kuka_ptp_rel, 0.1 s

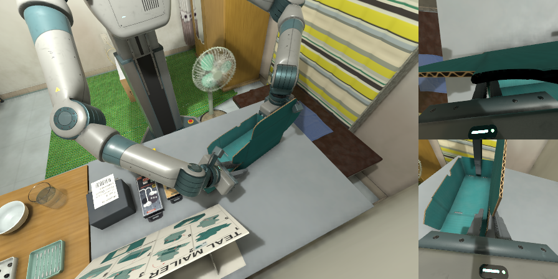R joints 55 18 -72 55 109 -56 -77, 695 17 41, -2 76 -65, 100 1 -3, 28. L joints 65 37 -87 87 69 -77 53, 629 236 35, 1 1 -100, 1 -100 -1, 8. Torso joints 783. Base. Camera 916 -241 661, -51 31 -80, 58 81 -6

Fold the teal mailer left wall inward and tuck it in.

R: PTP_REL {A1 -0.98, A2 2.58, A3 0.91, A4 2.74, A5 0.22, A6 0.68, A7 0.26}
R: GRIP(31.2)
L: PTP_REL {A1 -0.03, A2 0.05, A3 0.03, A4 0.06, A5 -0.02, A6 0.01, A7 0.00}
L: GRIP(5.4)
